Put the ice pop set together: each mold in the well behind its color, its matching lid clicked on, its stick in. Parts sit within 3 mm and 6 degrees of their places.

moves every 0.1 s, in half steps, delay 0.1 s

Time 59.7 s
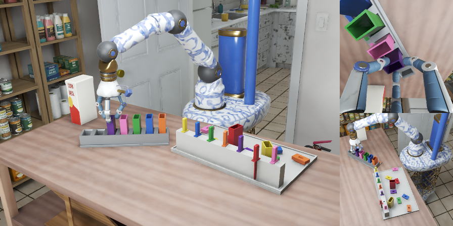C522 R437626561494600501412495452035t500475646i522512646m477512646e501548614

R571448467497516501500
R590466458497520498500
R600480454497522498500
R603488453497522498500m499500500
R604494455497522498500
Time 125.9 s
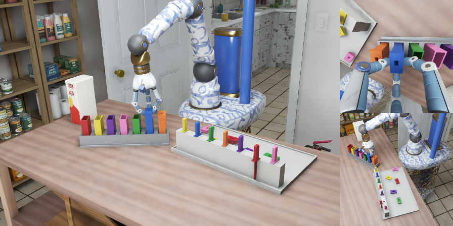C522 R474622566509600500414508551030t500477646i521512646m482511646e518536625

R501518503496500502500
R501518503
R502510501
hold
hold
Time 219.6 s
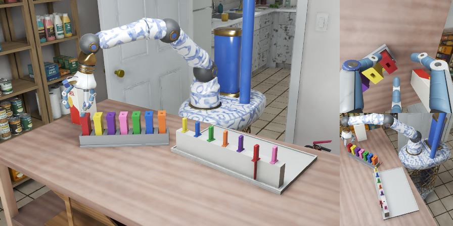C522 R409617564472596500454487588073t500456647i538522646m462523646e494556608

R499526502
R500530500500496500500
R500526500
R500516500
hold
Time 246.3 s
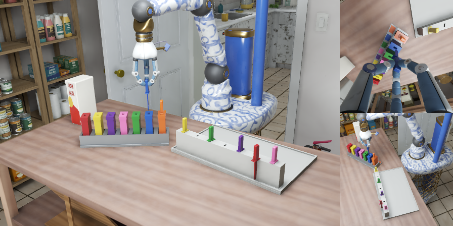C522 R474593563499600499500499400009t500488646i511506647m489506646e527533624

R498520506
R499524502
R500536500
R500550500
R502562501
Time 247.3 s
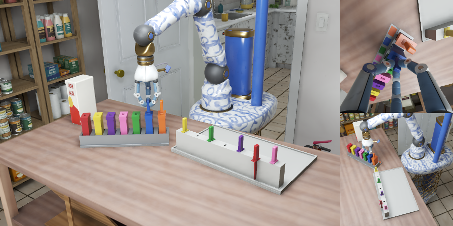C522 R474614564500600499500499400009t500488646i511506647m489506646e527534624

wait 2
Rt500507497i488494494m511495495
Rt500502499i496498498m504498498
Rt500499500i501500500m499500500
Rt500499500i501501500m499501500
Rt500498500i501501500m498501500
Rt500498500i502501500m498501500
Rt500494500i505503500m495504500
Rt500494500i506504500m494504500
Ri504503500
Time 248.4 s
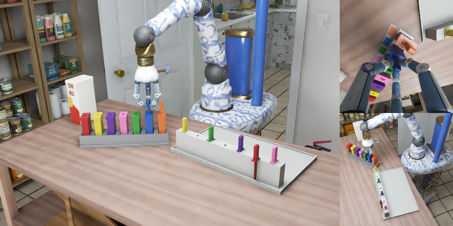C522 R474614564499600499500499400015t500485646i514507647m487507647e526534624

Rm498501500
hold
hold
R500496500
R500478500
R504458498498502499500
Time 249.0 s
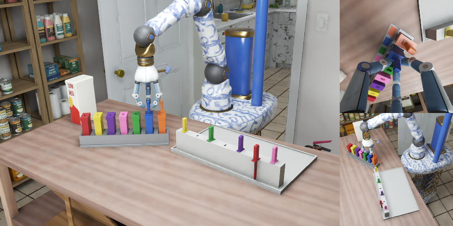C522 R474614564499600499500499400026t500479646i518511647m482510647e526534624

R523452482498512499500
R547460463500524500500
R566474447502532501500
R575486441502536501500
R578492440501538498500
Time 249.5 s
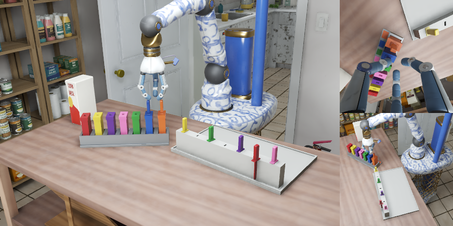C522 R483604557499600499486498401026t500479646i518511647m482510647e530533624

R579496439499538497500
R577498437500538500500
R577498437500538500500
R578500440500538500500
R578502440500538500500
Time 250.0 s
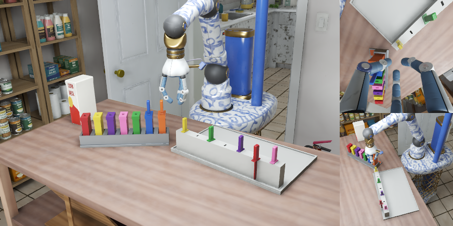C522 R503603541499600500453499412026t500479646i518511647m482510647e534535616

R578506440500538500500
R576512439498538499500
R571526443498536499500
R564538451498532499500
R542544467500520500500
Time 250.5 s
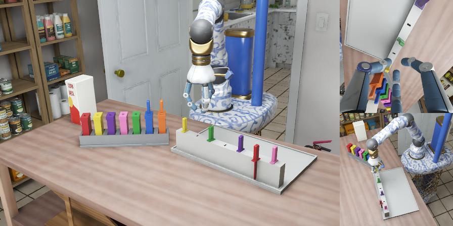C522 R521605527500600500428500430026t500479646i518511647m482510647e538539605

R518542486500508500500e514508485
R504526498
R502508501498500499500
hold
hold
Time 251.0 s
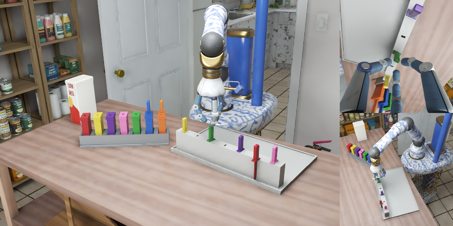C522 R529614522500600500420500440026t500479646i518511647m482510647e541542601

R500500500
hold
hold
R500518500499500502500
R500536500
R500542500
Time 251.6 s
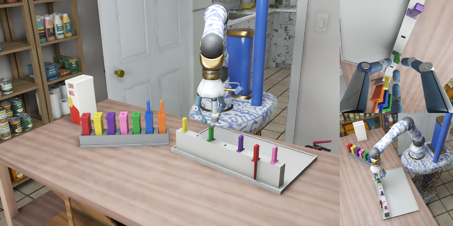C522 R529617522500600500420500440026t500479646i518511647m482510647e541542601

R499536502
R499520502
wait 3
R500500500
Rt500504500i495497499m504498500
hold
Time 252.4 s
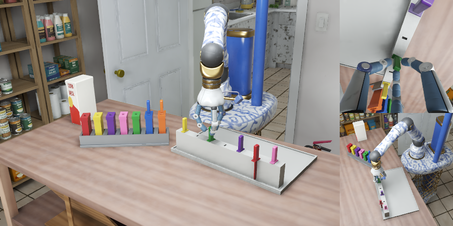C522 R529623522500600500420499440026t500479646i518511647m482510647e541542600

Rt500504500i495497500m504498500
Rt500504500i496498500m504497500
Rt500504500i496498500m504497500
Rt500504500i501500500m504497500
Rt500499500m505498500
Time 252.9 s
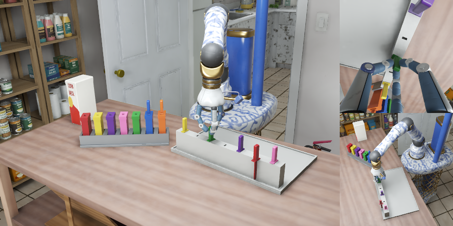C522 R529623522500600500420499440014t500485647i513508647m487507647e541542600

Rm505498500
Rt500503499i494496498m504498498
Rt500508497i489494495m508495495
Rt500510496i487494494m509495493
hold
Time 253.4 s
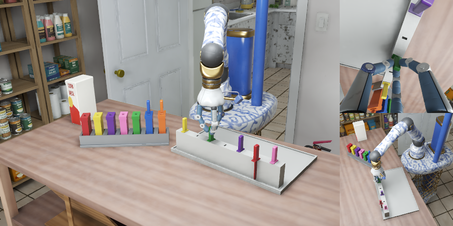C522 R529623522500600500420499440011t500485647i514507647m490505647e541542600

Rm510495494
Ri489494494
Ri489493494
Rm511495494
hold
R500486500t500508496i488493493
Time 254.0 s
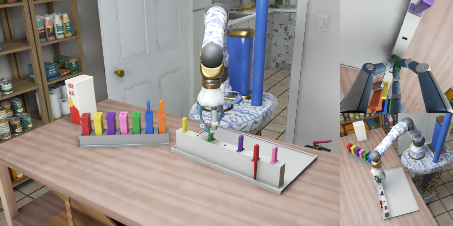C522 R529623522500600500420499440010t500487646i513507646m490505646e541542600

R500462500t500509496
R500440500i487493493m512494493
R500426500
R494420501500498500500
R487418506500494500500t500510495i486492492m513494492
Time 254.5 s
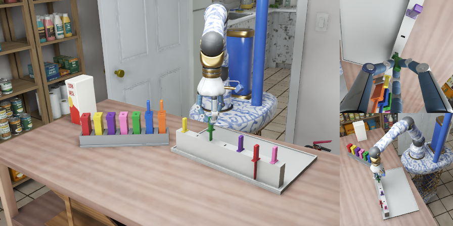C522 R529612522499600499420499440009t500487646i512507646m490505646e541541602

R462430519500486500500
R431448535501474498500
R409464547503466499500
R400472550502462501500
R400478550502462501500
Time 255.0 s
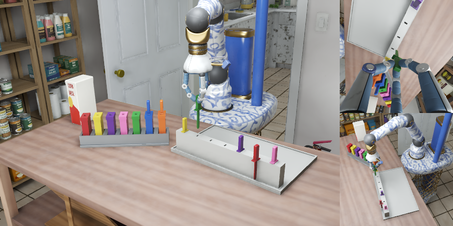C522 R516596528500600499432499427009t500487646i512507646m491505646e537539606

R400482550502460501500
R400482550502460501500
R400482550502462501500
R400484550502462501500
R400486550502462501500
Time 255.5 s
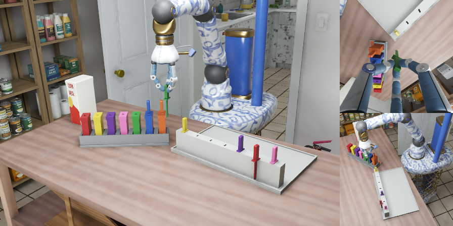C522 R490590541499600500461499408009t500487646i512507646m491505646e528538612

R401488549502462501500
R405494546502462501500
R421506540502468501500
R447516528502480501500t499510495i485492492m513495493
R472516515500490500500
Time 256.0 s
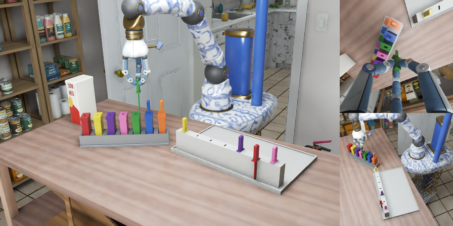C522 R465589553499600500493500400009t500487646i512507646m491505646e518540614

R490508505
hold
R500500500502500501500
hold
R500500500
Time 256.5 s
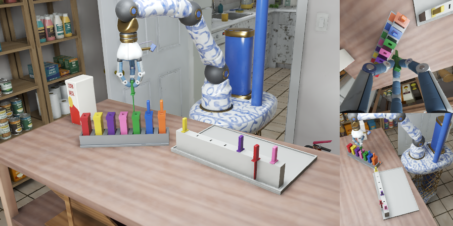C522 R461591555499600500498500400009t500487646i512508646m491506646e516541614

hold
hold
hold
R500502514498500499500
R501504529497500498500t499510495m513495493
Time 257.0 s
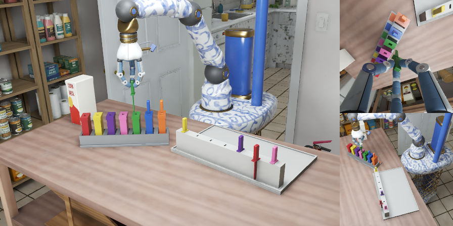C522 R461591555499600501498501400009t500488646i512508646m491506646e516541614

R502506539497500498500t499510495
R503508537497500498500t499509495
R502514527t499509495
R501518517t499509496m514495493
R500520507t499509496
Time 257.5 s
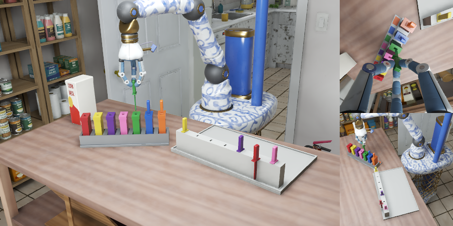C522 R462594563500600498498498400009t500488646i512508646m491506646e519537621

R501524503t499509496
R499536502t499509495
R499550502t499509495
R499560502t498509495m514495492
R500564500t498509495
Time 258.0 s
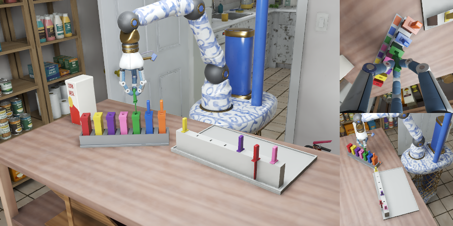C522 R462602564500600498498498400009t500488646i512508647m491506646e520536621

R502554501t498509495
R502540501t498509496m513495493
R501520503t498509496i484492491
R499506502t498509496
Rt498509496
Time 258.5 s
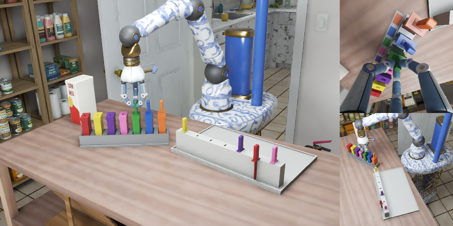C522 R462614564500600498498498400009t500488646i512508647m491506646e519537620

Rt498509496
Rt499506497i488494494m510497495
Rt500502499i496498498m503499499
Rt500499500i501500500m499500500
Rt500499500i501501500m499501500
R500502500t500498500i501501500m499501500
Rt500498500i502501500m498501500
Rt500494500i505503500m494504500
Rt500494500i506503500m492504500
Ri503501500m494503500
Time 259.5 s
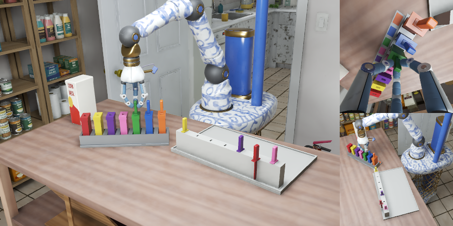C522 R462614564500600498498498400017t500484646i516510647m488508647e519537620

hold
hold
hold
R500496500t500499501
R500476500
R504456498500502500500t500499500
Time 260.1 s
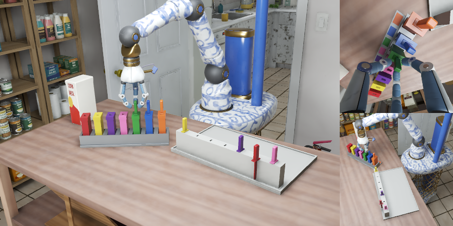C522 R462614564500600498498498400026t500479646i519511647m482511647e519537620

R521442485497510501500
R544440468496518502500
R566456454495528504500
R579476446492534505500
R584492442490538505500
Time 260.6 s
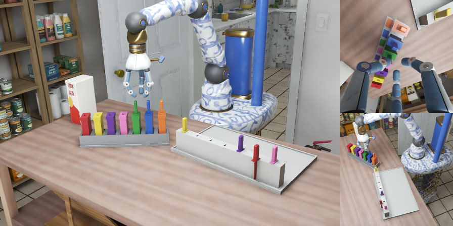C522 R470601558498600496486496401027t500478646i519511647m482511647e524535622

R584500442490538505500
R584504442491538504500
R585506440489538503500
R585508440489538503500
R584508442489536503500
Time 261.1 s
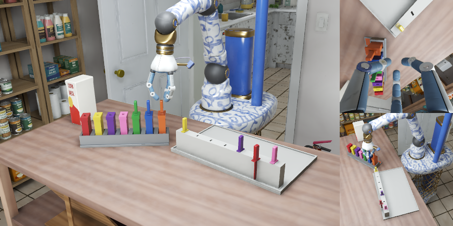C522 R491601543491599489454486413027t500478646i519511647m482511647e533533622

R584506442487536501500
R584506442486538500500
R584508442486538500500
R584508442486536500500
R585508440486536500500
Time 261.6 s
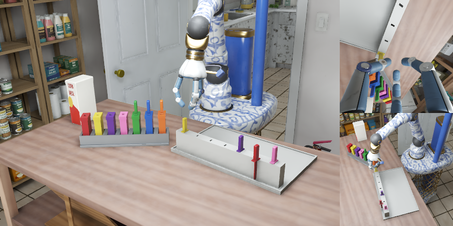C522 R513603528485597482428477435027t500478646i519511647m482511647e540533617

R585506440486536500500
R584506442484536499500
R584508442484536499500
R584508442482536498500
R585508440483536497500
